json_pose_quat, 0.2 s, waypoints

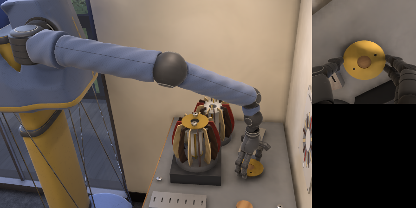R 931 -147 40, 0 1 -100, -61 -80 -1, 111, tips 0 -67 177, 15 66 178, -15 66 178. Base. Camera 779 -1311 1071, -19 84 -51, 98 16 -10
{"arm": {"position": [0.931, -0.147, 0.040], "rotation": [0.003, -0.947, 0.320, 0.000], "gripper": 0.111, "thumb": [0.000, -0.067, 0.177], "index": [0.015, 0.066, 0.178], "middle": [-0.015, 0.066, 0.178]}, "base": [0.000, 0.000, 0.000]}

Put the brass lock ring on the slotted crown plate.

{"arm": {"position": [0.932, -0.147, 0.051], "rotation": [0.002, -0.947, 0.320, 0.000], "gripper": 0.096, "thumb": [0.000, -0.051, 0.177], "index": [0.015, 0.054, 0.179], "middle": [-0.015, 0.054, 0.179]}}
